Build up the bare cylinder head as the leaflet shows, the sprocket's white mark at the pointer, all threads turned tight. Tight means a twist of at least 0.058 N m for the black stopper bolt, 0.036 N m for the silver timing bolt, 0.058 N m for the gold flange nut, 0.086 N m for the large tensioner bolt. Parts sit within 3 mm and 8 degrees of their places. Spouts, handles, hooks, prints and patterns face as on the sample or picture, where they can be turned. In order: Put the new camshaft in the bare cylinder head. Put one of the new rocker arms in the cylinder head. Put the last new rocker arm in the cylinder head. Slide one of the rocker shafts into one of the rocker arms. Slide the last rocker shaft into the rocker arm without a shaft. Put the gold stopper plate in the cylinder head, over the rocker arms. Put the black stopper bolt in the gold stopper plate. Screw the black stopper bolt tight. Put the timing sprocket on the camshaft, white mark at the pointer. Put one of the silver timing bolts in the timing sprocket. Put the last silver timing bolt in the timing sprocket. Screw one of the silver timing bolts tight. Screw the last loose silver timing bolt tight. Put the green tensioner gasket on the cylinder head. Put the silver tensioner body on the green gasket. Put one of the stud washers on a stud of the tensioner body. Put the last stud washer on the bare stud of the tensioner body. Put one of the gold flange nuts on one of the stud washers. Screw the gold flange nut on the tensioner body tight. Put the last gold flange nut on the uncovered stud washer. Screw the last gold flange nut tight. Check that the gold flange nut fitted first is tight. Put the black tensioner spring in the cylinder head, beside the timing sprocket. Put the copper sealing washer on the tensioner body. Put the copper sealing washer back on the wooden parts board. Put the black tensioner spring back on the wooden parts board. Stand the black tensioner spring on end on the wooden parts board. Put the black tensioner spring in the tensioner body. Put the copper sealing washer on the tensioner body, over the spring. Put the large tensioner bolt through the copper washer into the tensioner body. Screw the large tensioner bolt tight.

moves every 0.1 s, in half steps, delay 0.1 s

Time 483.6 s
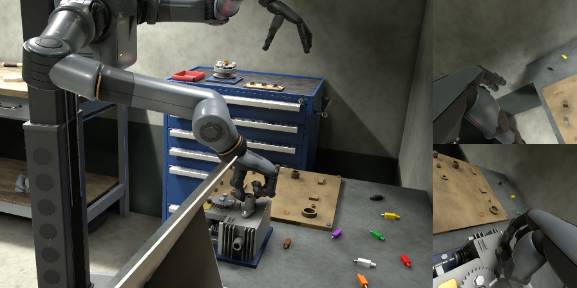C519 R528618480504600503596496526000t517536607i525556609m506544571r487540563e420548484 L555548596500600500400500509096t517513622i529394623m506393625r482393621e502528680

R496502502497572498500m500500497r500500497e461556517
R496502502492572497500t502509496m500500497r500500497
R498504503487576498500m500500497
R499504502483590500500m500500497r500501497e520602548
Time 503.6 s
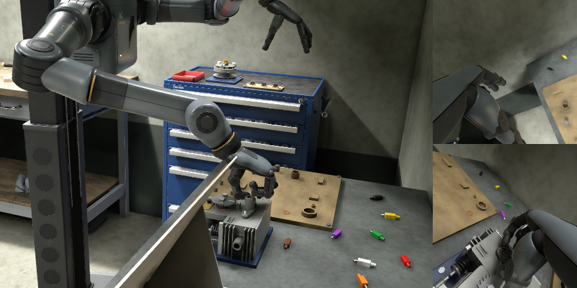C519 R528617480505600502600495506004t517532607i525560609m506544575r487540567e415550484 L555548596500600500400500509096t517513622i529394623m506393625r482393621e502529680

R501502498499472502500t501502500i500498500
R501504498499442502500t501505500i500495500
R503500500500436500500
R503500502501460498500i500499500
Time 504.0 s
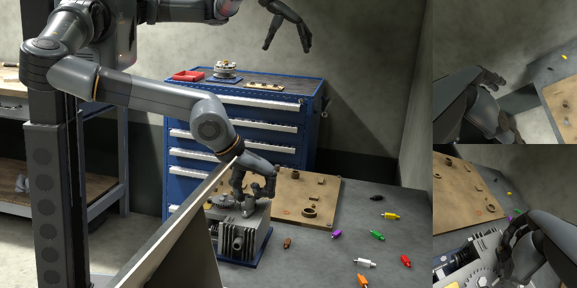C519 R528618480504600503595495531000t518535607i525558609m506544575r487540567e418549484 L555548596500600500400500509096t517513622i529394623m506393625r482393621e502529680

Rt500498500i500499499
Rt500502499i500496498m500500499r500500499
R499502502499508502500m500500497r500500497
R498504499499536502500t500503499
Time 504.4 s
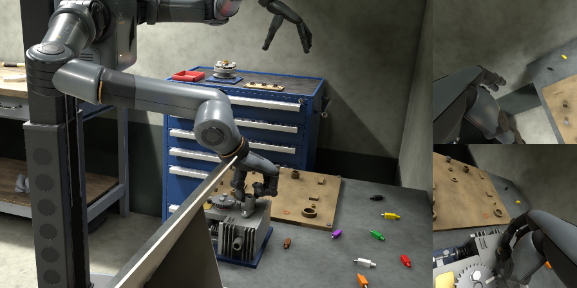C519 R528618481504600504591495541000t518535607i525556609m506544574r487541566e421551484 L555548596500600500400500509096t517513622i529394623m506393625r482393621e502529680

R497504498499560502500m500500497r500500497e464498499
R494504501498572499500m500500497r500500497e457520506
R496504502495572497500t501503499
R498504503491570496500i500496499m500500498
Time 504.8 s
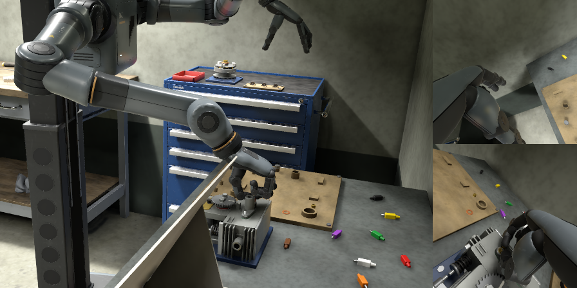C519 R528618480504600500600496499000t517535607i525556609m506544570r487541562e415551484 L555548596500600500400500509096t517513622i529394623m506393625r482393621e502528680

R498504503487574498500t501504498i500496498r500501499
R498504503483590500500i499495498m500500499
R499504502479602502500t501505498m500500499r500501499
R500504500478606507500
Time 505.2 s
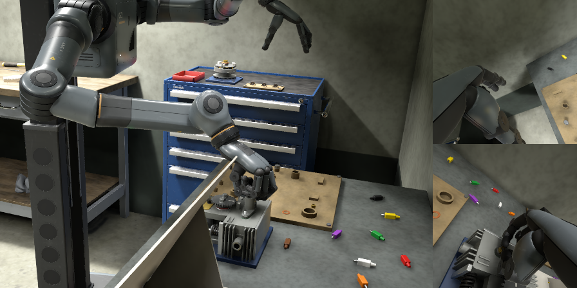C519 R527618480501599488582492443000t517535607i525556609m506544569r487541561e414566490 L555548596500600500400500509096t517513622i529394623m506393625r482393621e502528680

R500502500484606508500t502507498i500494497m500500498r500500499
R501502498491606506500
R501502498496590502500t502505498i500496498r500500499
R501500498497550500500t501501499i500500499m500500501r500500501
